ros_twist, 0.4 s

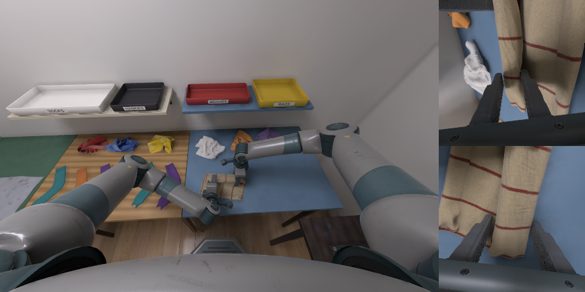R 508 -96 16, -3 4 -100, 100 1 -3, 64. L 497 28 30, 83 -4 -56, -56 1 -83, 30. Base. Head 0 52. Camera 131 -1 807, 62 0 -79, 0 -100 0

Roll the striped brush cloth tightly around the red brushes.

right_twist: {linear: {x: 0.006, y: -0.001, z: 0.000}, angular: {x: 0.00, y: 0.00, z: 0.00}}
right_gripper: {position: 0.058}
left_twist: {linear: {x: 0.000, y: 0.000, z: 0.000}, angular: {x: 0.00, y: 0.00, z: 0.00}}
left_gripper: {position: 0.030}
cmd_vel: {linear: {x: 0.000, y: 0.000}, angular: {z: 0.000}}
head: {pan: 0.00, tilt: 0.00}
